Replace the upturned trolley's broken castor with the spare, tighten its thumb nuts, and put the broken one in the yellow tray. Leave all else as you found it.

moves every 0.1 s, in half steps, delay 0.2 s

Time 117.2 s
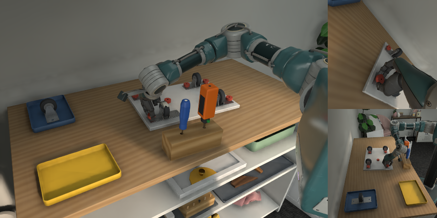C532 R490628443519598509456500590022t516529624i524565625m506565625r490540560l479539554e565559453

R506496496499402502500t499507499m501496499
R505498498497416501500r500501498
R504498500497432501500l500501499
R504498500499454502500t501506498i499497499m500496498r500501499
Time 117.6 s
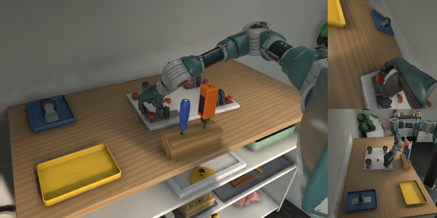C532 R491627443508598520406500534023t514528624i524565625m506566625r490541557l479540552e584559459

R503498499499474502500t501504499m500497499r499501501l500501501
Rt501503499i500498500m500498499r500500502l500500502
R501498498498498499500t500505499r500500503l501499503
Rt500509498i499496499m499496499l501499501
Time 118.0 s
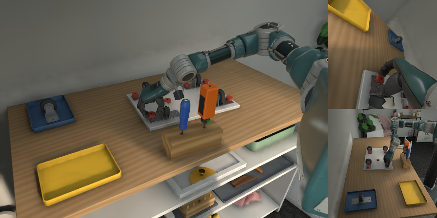C532 R491627443499598521400500497024t514527624i524565625m507566625r490542556l478541551e592559459

R501500498500500500500t500510497i499495498m499495498r500500499
R499494504t501509498r500501498l500501498
R494480515
R486472535t501512497i499494498m500494498
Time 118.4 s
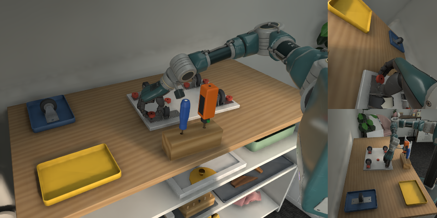C532 R491627443499598521400500496023t514527624i524565625m506566626r490542559l479540553e592559459

R473482562t502518495i499491498m500491497
R464496578r499500499
R466512575e471496497
R476522553t502516496i498492498m500493498l500500499e471496497
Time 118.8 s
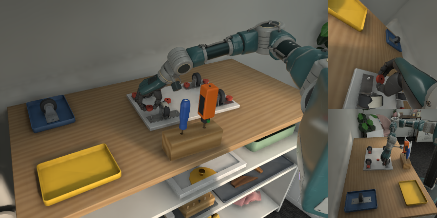C532 R487623451499598521400500496022t514528624i524564625m506565625r490543557l478541552e591558459

R490528524t501513497i498494498m500494498e486504498
R500528504t501510498i499495499m500495499e494510500
R503520499t501508498i499496499m500496499e494508500
Rt501506499i499497499m500497499l500500501e494504500
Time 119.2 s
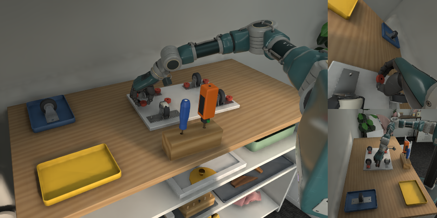C532 R482627463499598520400500496022t514528624i524564625m506566625r489543556l478542551e586558459

R501502496t501505499i499497499r500500501l501500502
R501502496t501504499i500498499m500498499r500499502l501499502
Ri500498500r500499503l501499503
Rt501506499r500499503
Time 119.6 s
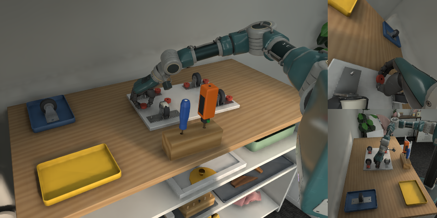C532 R482630464499598521400500496023t514527624i524565625m506566625r489543557l478541552e586559459

Rt500504500m500499500r500500501l500500501
R501500496t500501500i500500499r500500498l500501499
R501498496t500499500i500501500m500501500r500500498
Rt500498500i500502500m500502500r500500498
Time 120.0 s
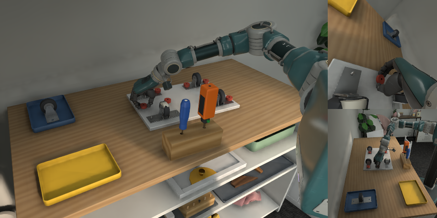C532 R482630464499598521400500496024t514526625i524565626m506566625r490542560l478540554e586559459

R501486496t500498500i500502500m500503500
R501460498t500497500i500503500m500503500
R501432498i500504500m500503500r500500502l500499501
R504412495500498500500t501498500r500499504
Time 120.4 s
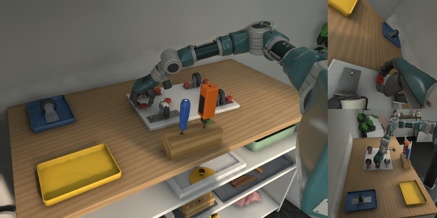C532 R482628463499598521400500496028t514524625i524567625m506568626r490542558l478541553e586559459

R516412487496490499500t501500500l501498503
R542434470488478497500r500500504l501499503
R565462457482468497500r500501503
R570482455480464496500r500500502l500500502
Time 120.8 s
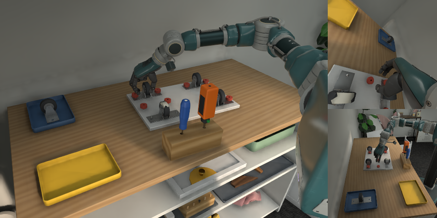C532 R484611462498598519400500491033t515523625i524570625m506571626r490541561l478540555e590555459

R562494458481468494500r500500502l500500502
R551500464485474494500
R537502472489480496500l501500502
R525502482493488497500r500499501
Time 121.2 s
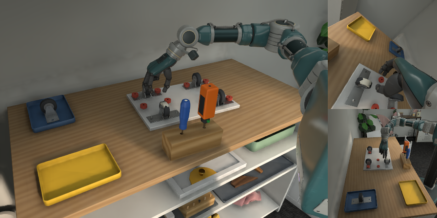C532 R498607453498600505405500467033t515523625i524570625m506571626r490541564l478539558e602557459

R513500490496494499500
R507498494498496499500r500499501
hold
hold
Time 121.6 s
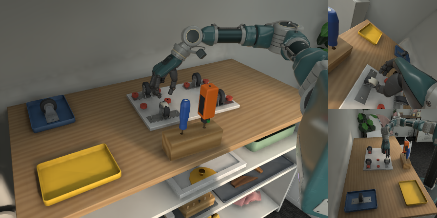C532 R503608450500600501409500460033t515523625i524570625m506571626r490540566l479539559e606558459

R501500496
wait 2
R501520498
R501542498e498500499
R503550499
